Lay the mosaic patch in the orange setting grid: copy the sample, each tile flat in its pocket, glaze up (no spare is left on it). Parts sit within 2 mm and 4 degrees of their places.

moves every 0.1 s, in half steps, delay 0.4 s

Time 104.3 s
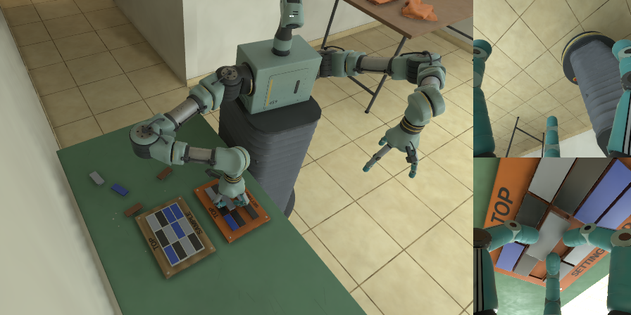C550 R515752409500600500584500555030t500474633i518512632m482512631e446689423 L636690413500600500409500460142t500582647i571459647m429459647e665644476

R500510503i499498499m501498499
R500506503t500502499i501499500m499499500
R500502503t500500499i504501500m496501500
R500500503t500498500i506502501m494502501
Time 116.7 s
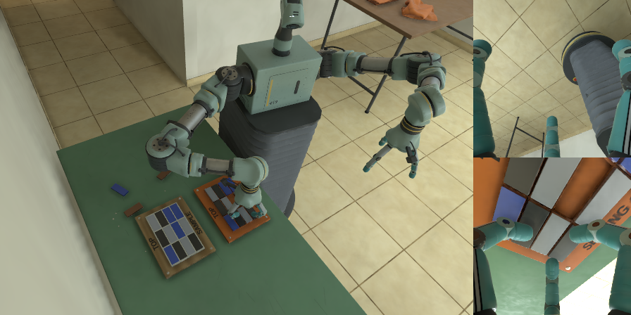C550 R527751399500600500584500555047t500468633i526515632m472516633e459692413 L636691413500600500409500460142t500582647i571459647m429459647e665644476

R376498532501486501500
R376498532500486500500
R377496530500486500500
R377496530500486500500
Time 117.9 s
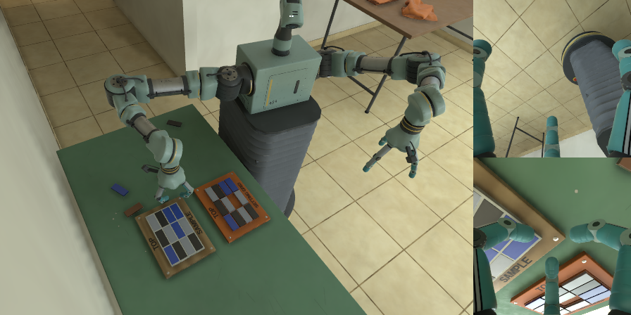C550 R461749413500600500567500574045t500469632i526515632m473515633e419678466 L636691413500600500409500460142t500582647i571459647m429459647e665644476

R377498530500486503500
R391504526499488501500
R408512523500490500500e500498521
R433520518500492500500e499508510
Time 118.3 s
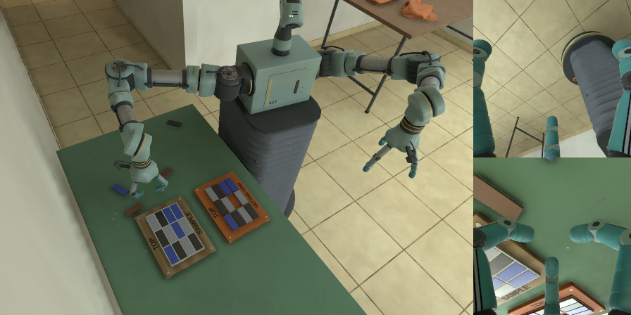C550 R438749418501600500560500580045t500469632i526515632m473515633e416675482 L636691413500600500409500459142t500582647i571459647m429459647e665644476

R454522513
R475518507
R489510504
hold
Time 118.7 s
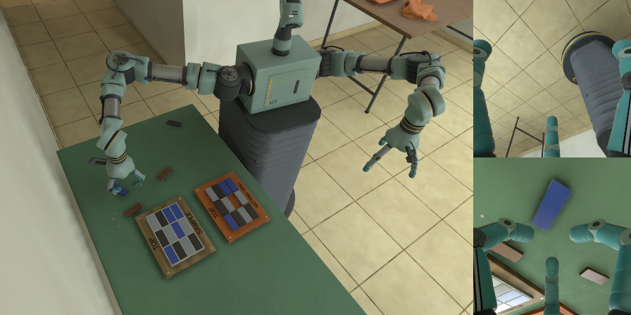C550 R418750422500600500554500584045t500469632i526515632m473515633e416672490 L636690413500600500409500460142t500582647i571459647m429459647e665644476

hold
hold
R503514503499498501500
R503528503
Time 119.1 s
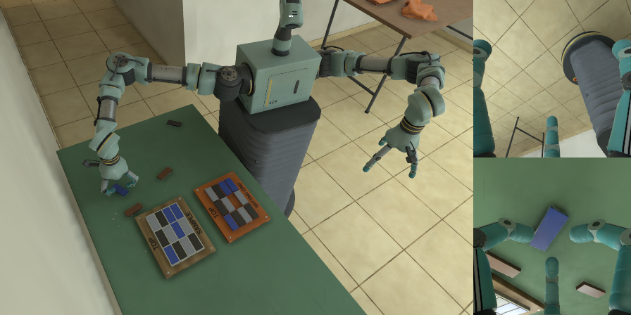C550 R413754423500600500553500585045t500469632i526515632m473515633e416673490 L636691413500600500409500460142t500582647i571459647m429459647e665644476

R503530503
R501520501500500500500t500503500i497498500m504498500
Rt500510500i496498500m505498500
R500498503i496498500m505498500
Rt500505500i496498500m505497500
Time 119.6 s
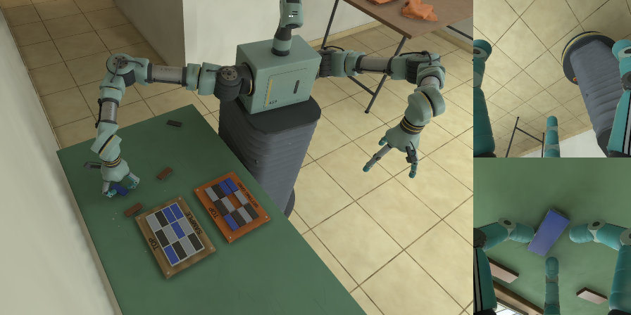C550 R414758423500600500552500585045t500469632i526515632m473515633e416674490 L636691413500600500409500459142t500582647i571459647m429459647e665644476

Rt500497500i496497500
Ri496497500m504496499
Rt500500499i499499499m501498499
Rt500505498i498498498m503498497
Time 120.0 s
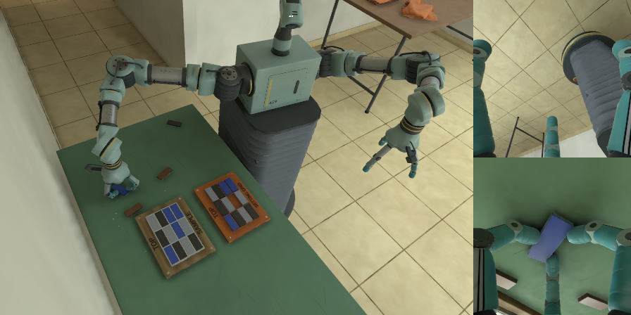C550 R413759423500600500552500585036t500476633i523514633m477514633e416675489 L636691413500600500409500460142t500582647i571459647m429459647e665644476

Rt500505498
Ri498498498m503498498
hold
R501490501
R503480503
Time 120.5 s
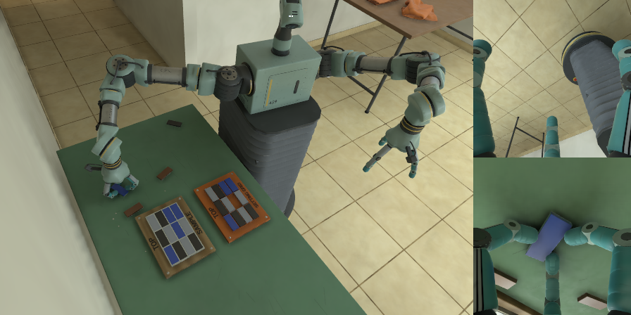C550 R413759423500600500552500585032t500474633i520513632m481512632e416675489 L636691413500600500409500459142t500582647i571459647m429459647e665644476

R507468501
R517460502500502500500
R542454497500506500500e500494503
R572454494500508500500m500497500
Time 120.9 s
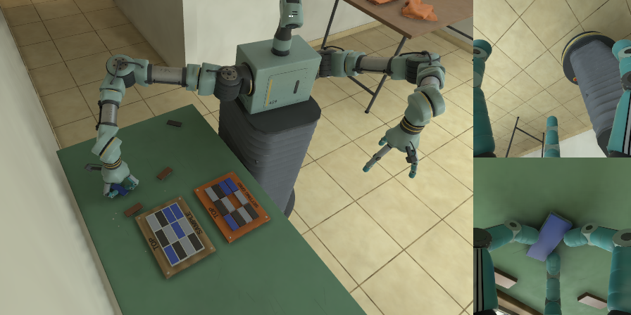C550 R413759423500600500552500585031t500474633i519513631m482512631e416675489 L636691413500600500409500460142t500582647i571459647m429459647e665644476

R601466491500512500500
R620480488500514500500
R628492488500514500500
R631494488500516500500e502520440
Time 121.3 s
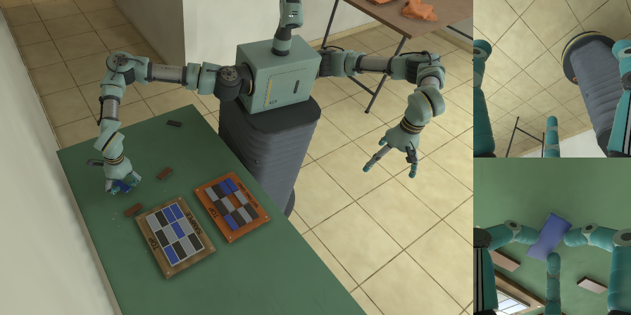C550 R418752423500600500554500584031t500474633i519513631m482512631e416673490 L636690413500600500409500459142t500582647i571459647m429459647e665644476

R631498488501516499500e503528430
R631496488501516499500
R630496489500516500500
R630496489499516499500
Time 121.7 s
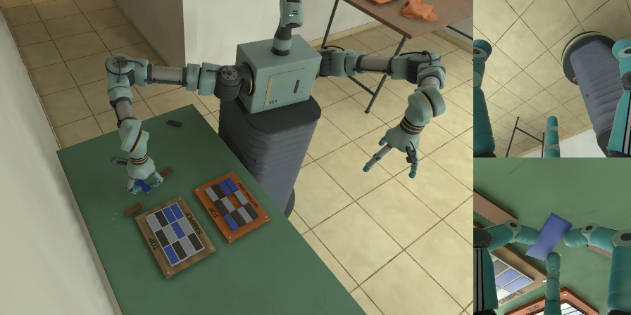C550 R440749420499600500561501579030t500475633i519513631m482512632e416673486 L636691413500600500409500459142t500582647i571459647m429459647e666644476

R631498488499516499500i500497500m501497499
R630498486500514497500
R631498488501514499500
R630496489500516500500
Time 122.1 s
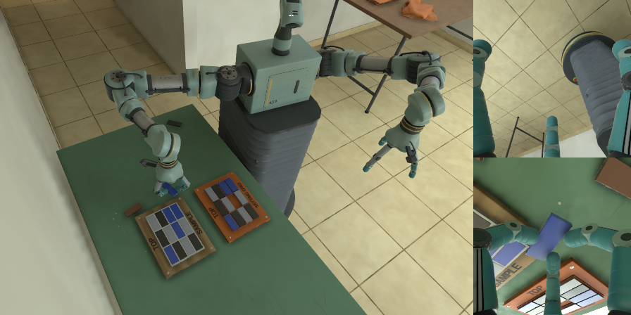C550 R464749418499600500569500573030t500475633i519513631m482512632e418677472 L636690413500600500409500460142t500582647i571459647m429459647e665644476

R630496489500516500500
R628498488500516500500
R616502490500514500500e588520391
R600504493499512499500e583518413
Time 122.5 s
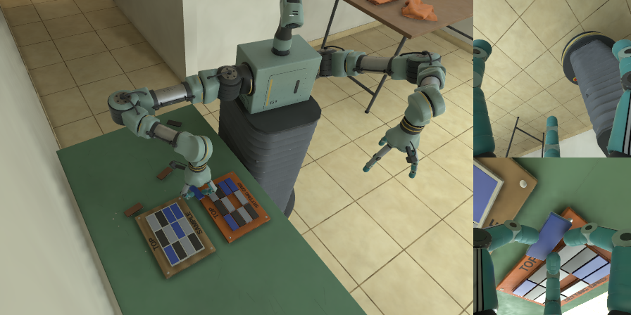C550 R488749416500600500575500566030t500474633i519512632m482512632e425682451 L636691413500600500409500459142t500582647i571459647m429459647e665644476

R575508494499510499500e566514438
R554510497m500496499
R531512501
R516508500
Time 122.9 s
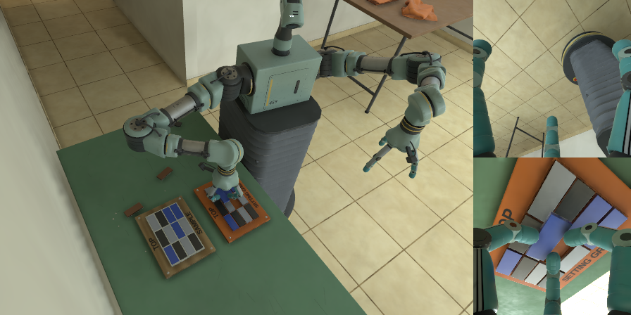C550 R511749414499600500581500558030t500474633i519512632m482512632e441688428 L636691413500600500409500460142t500582647i571459647m429459647e665644476

hold
hold
R500498503500502500500
hold
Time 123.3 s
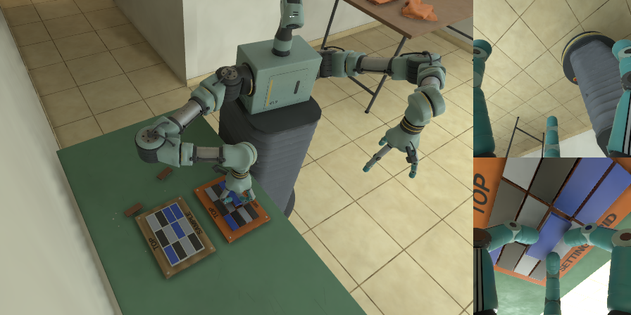C550 R520752413500600500583500555030t500474633i519512632m482512632e450690419 L636691413500600500409500460142t500582647i571459647m429459647e665644476

hold
R501504501
R503510503
R503512503500498500500
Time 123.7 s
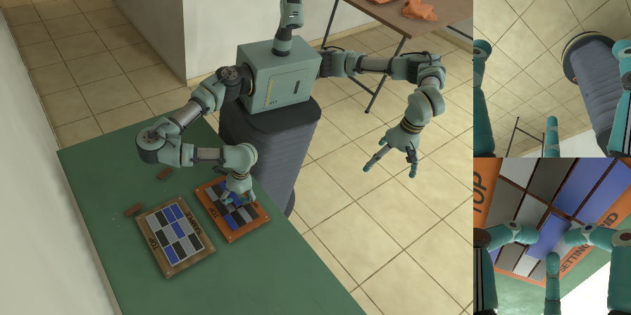C550 R521752413500600500584500555030t500474633i519512632m482511632e451690419 L636690413500600500409500460142t500582647i571459647m429459647e665644476

R500510503m500498499
R500506503t500501500i500499500m500499500
R500502503t500499500i501500500m499500500
Rt500498500i502501500m498501500
